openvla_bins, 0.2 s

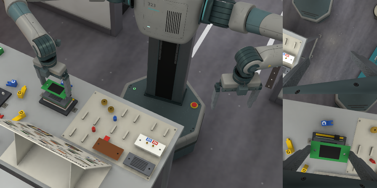R -364 -28 1626, -2 58 81, 88 39 -26, 119. L 339 40 1439, -2 58 81, 100 -5 6, 128. Base. Camera 2279, 2 -58 -81

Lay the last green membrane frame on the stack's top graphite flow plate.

127 129 128 128 128 128 227 128 128 128 128 128 128 255 128 128 128
